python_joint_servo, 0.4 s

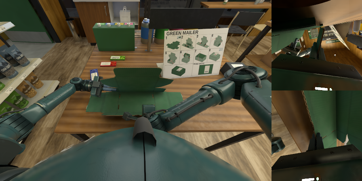R joints 77 17 -114 131 29 -95 27, 341 -31 54, 60 4 -80, 80 5 60, 3. L joints 35 40 -46 67 138 -71 56, 491 149 61, 3 -99 -15, 92 -3 38, 2. Torso joints 353. Base. Head 3 50. Camera 105 5 516, 64 4 -77, 6 -100 0
right.servo_j([1.340, 0.303, -1.986, 2.278, 0.500, -1.654, 0.475])
right.gripper.move(0.003)
left.servo_j([0.611, 0.696, -0.808, 1.170, 2.409, -1.247, 0.978])
left.gripper.move(0.002)
torso.move(0.353)
base.move(0.000, 0.000, 0.000)
head.move(0.057, 0.875)

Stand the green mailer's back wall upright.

right.servo_j([1.340, 0.309, -1.984, 2.275, 0.516, -1.646, 0.467])
right.gripper.move(0.000)
left.servo_j([0.614, 0.721, -0.810, 1.229, 2.302, -1.244, 0.757])
left.gripper.move(0.000)
head.move(0.056, 0.874)
